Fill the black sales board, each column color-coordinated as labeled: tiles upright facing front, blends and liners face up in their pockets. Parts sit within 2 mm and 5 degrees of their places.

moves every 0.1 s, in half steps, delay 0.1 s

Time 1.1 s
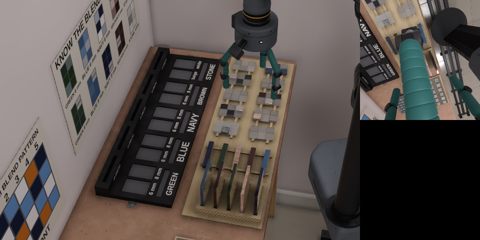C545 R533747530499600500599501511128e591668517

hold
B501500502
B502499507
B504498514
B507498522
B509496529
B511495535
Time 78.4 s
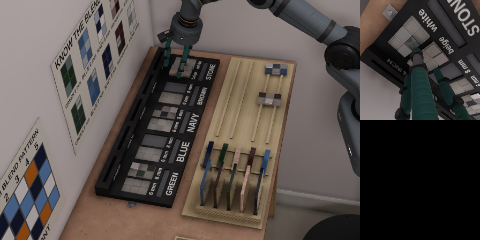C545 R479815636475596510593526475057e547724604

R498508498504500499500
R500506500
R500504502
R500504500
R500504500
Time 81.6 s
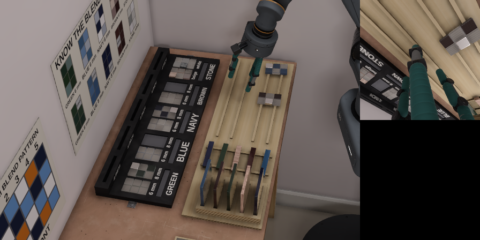C545 R536807605474596508594527477070e593693587

R558510469
R536516479
R516518490
R505512497
R502504498498500500500
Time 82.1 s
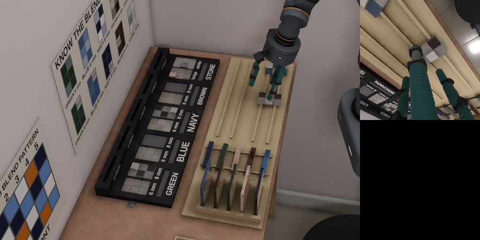C545 R550810598475597507594526477070e602691584

hold
hold
hold
hold
R500512500
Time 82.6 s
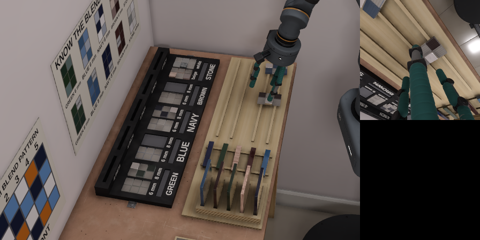C545 R550811598475597506594526477070e602691585

R500524500
R500528500
R500524500
R502516500
R500510500
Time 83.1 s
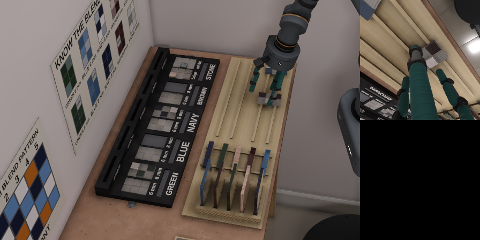C545 R550816598475597506594526477070e597694586

hold
hold
R500500500500498500484
hold
hold
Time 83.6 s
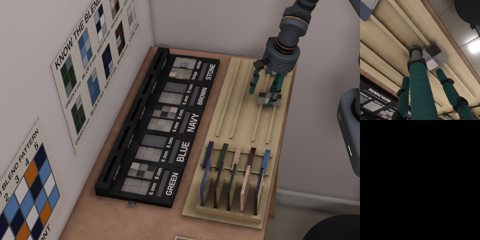C545 R550817598475597506594526478070e596694586

hold
hold
hold
hold
hold
R500488500500500500507
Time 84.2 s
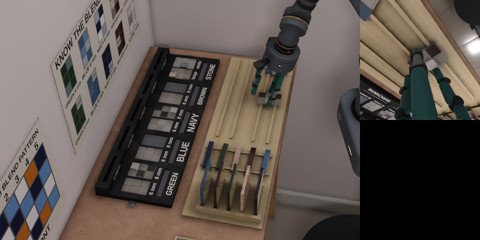C545 R550817598475597506594526478057e596694586

R498474502
R481462505
R460460512
R432474522
R410490528500502500500
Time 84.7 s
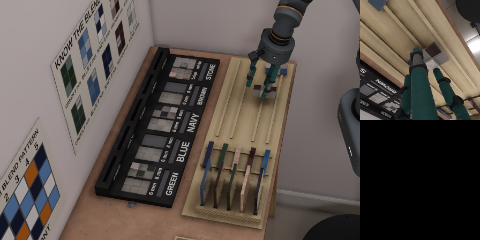C545 R544809599475597506594526478057e599692585

R402498529
R400500529
R402500529
R402502531504502503500
R402502531
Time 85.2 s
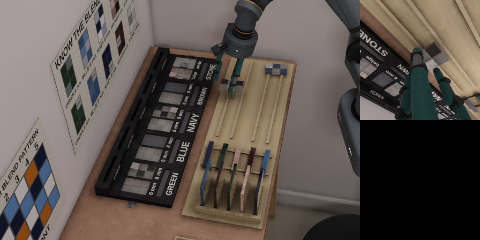C545 R517809607476597505594525477057e580698590

R402500531502502502500
R400500531
R402502529
R402502529504502503500e432552509
R406502528
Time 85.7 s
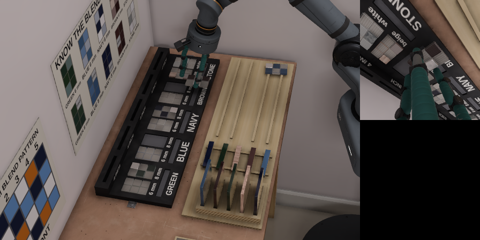C545 R490809615476597506594524476057e559709594

R421510524
R440518519502500502500
R466522511
R485520506
R496512501
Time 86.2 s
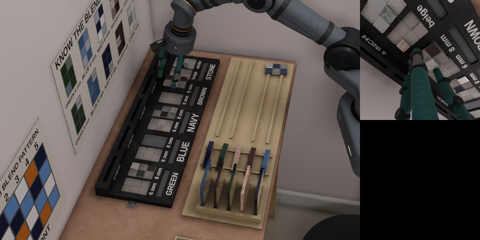C545 R474813620476597507594525475057e544722595

hold
hold
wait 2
R500502498
R501506496
R503508494
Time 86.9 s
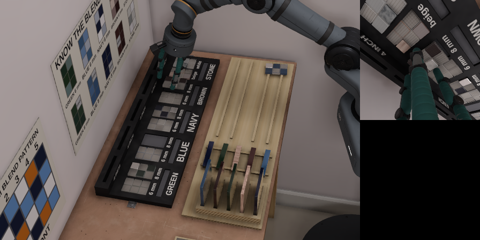C545 R474815620475597507593526475057e544722596

R503508496
R500506498
R500506498498498500500
hold
R500504502500500500500
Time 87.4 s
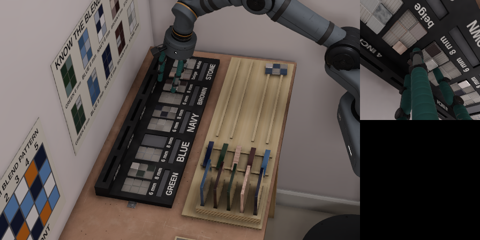C545 R474817619476597506594525476057e543723596

R500504502
hold
hold
hold
R500500498500500500510
R500500500500500500505
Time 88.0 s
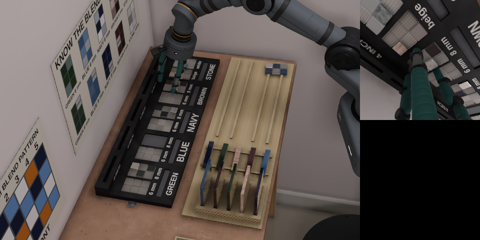C545 R474817619475597506594525476057e543724596

hold
hold
hold
hold
R500488498
R504474501
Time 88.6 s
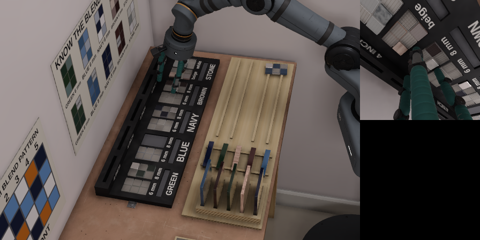C545 R474817619475597506594525476062e543724596

R516460503
R534454505500500500508
R561466510
R587486516
R596496519498498500500
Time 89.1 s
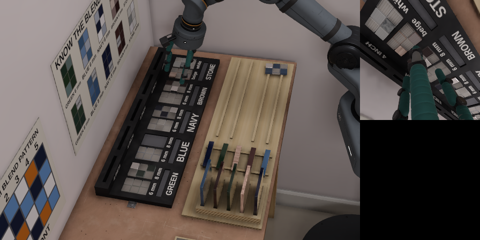C545 R484808621475597507594526476069e551715596

R596498517
R597500515498498498500e575474514
R597500515498498498500
R598498518498496500500
R597498515
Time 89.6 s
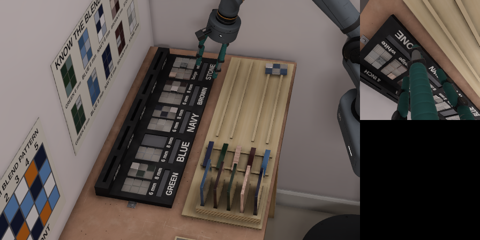C545 R511808626474596506594526478070e572705599

R597500515498498498500
R597500515498498498500
R596500517
R596498517498498498500e560476504
R597498515e555476501
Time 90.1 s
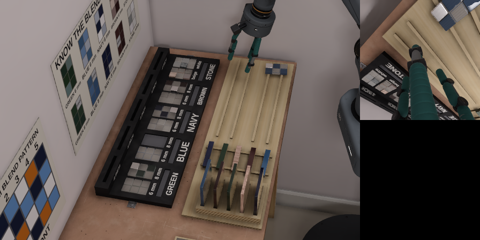C545 R538807631474596506594526480070e592699601

R593500515500498498500e551480500
R579506513e538486502
R561510510e523492506
R538516506498500498500e509498509
R518518503e496502510
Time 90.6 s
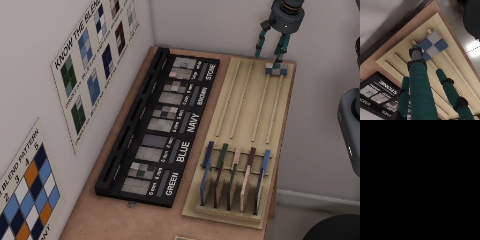C545 R559808634474596506595526481070e605694601

R506512501
R502504500
hold
hold
R498512502500498500500
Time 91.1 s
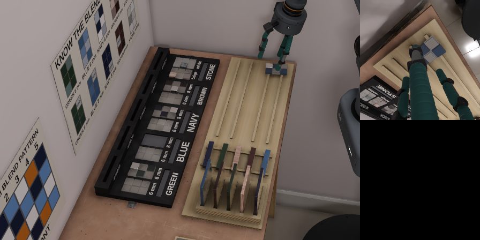C545 R560811635475597505595525481070e604694602

R499524504
R501526504500498500500
R502524502500498502500
R500516500
R500510498500500500500e489502504
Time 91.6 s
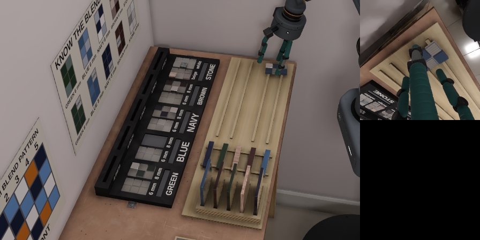C545 R560816635475597504595526482070e602697606

hold
hold
hold
R502500500500500500484
R500500500
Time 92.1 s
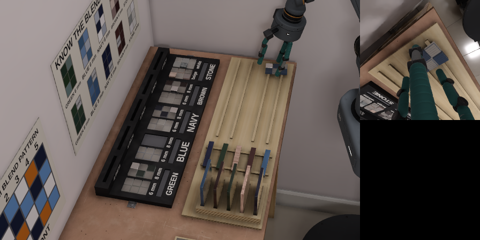C545 R560817635475597505595526482070e601697607

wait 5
R500500500500500500507
hold
hold
hold
hold
R500488500
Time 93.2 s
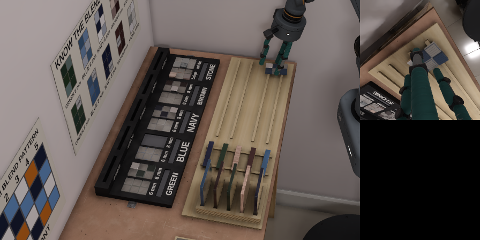C545 R560817635475597505595526482057e601697607

R496474497
R484462487
R466460474
R442472458
R424490443
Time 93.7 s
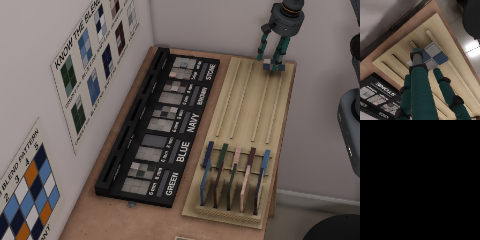C545 R558811633474597505595526482057e601693601

R415498438
R415500438500502500500
R417500438
R417500438
R417500438502502500500
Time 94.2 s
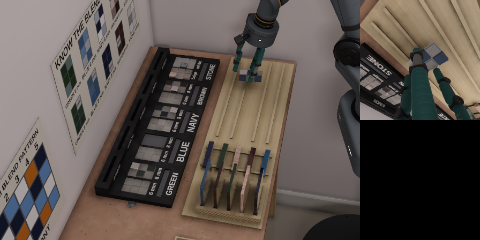C545 R534808616475597505595525481057e585692592

R417500438
R415500438500502502500
R417500438500504502500
R417500438
R417500438502502500500
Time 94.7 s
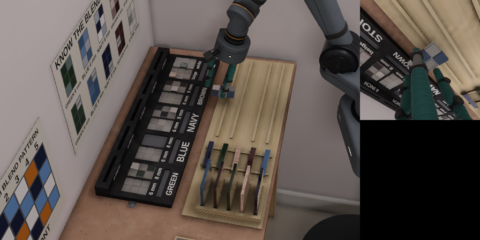C545 R511809598475597505594525479057e567694581

R417500438502502500500
R417500438500504502500
R416500440
R416500440502502502500
R417500438e445528461
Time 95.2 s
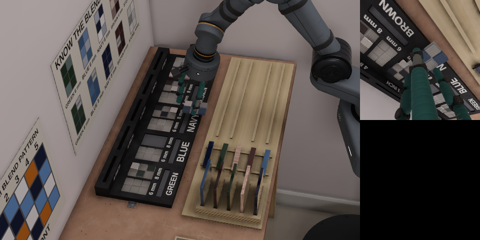C545 R488809581476597506594525476057e550699569

R417500436
R417500438500502502500
R420504443
R431510449
R449516462
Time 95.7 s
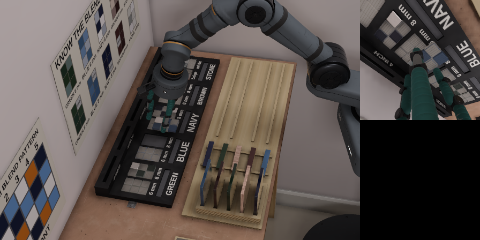C545 R465809564476597506594525475057e534708558

R471520481
R489520492
R498512500
R500504500
hold
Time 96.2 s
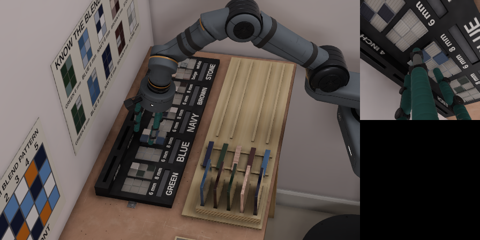C545 R458814558475597507593526475057e528714554

hold
hold
R502504500
R502508498
R502510498
R502510498500502500500
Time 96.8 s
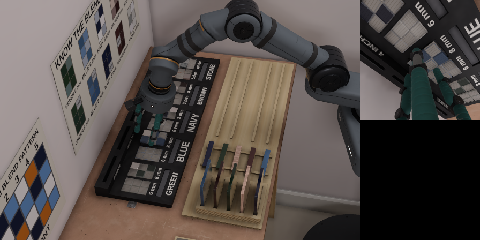C545 R458815558475597506593526475057e528715554

R502508500
R500504500
R500504500
R500504500
hold
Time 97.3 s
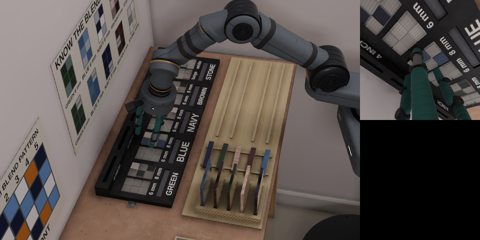C545 R458817558475597507593526474057e527715554

hold
R500502500500500500510
R500502500500500500505
hold
hold
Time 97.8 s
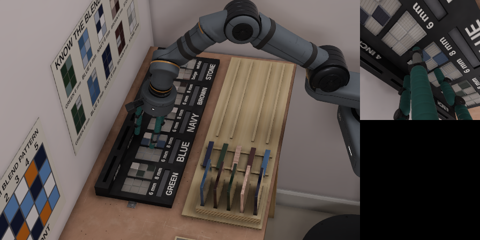C545 R458818558475597507593526474062e527716554

hold
hold
R500486500
R500470500
R500450500
R500432500500500500540
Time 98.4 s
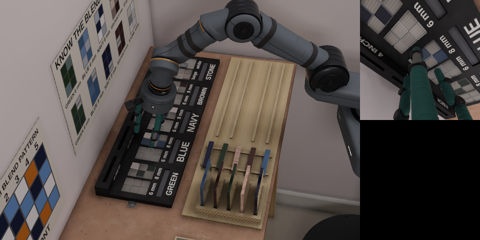C545 R458814558475597507593526474062e528714554

R500414500500500500540
R502402498500498498540
R517408484502494498540
R537424469504488499540
R560456453508478499540
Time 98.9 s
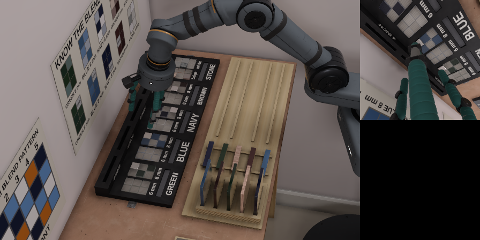C545 R460791557474596506594526476083e536705552

R575486439510470500536
R577500435512468500500
R572500441512466498500e557472483
R570500444512466498500
R567500448511466498500
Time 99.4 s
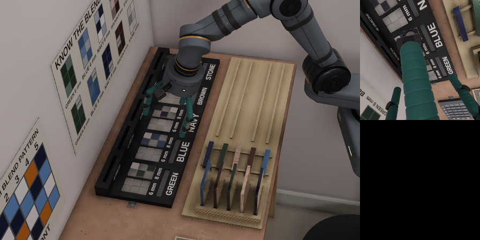C545 R479786541471595509596528505127e554694546

R565502446511466498500
R565502446512466498500
R565500448512466498500
R565500448512468498500
R568500444512468498500
